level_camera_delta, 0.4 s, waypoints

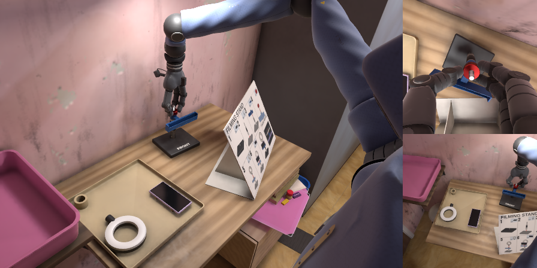R -63 681 1113, 0 100 0, 43 0 90, 24, tips 0 -23 177, 15 23 178, -15 23 178. Base. Camera 851, 4 58 81, 100 -8 0

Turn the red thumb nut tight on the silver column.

R500500501500590500484t500511496i500492497m500491497 B500500500
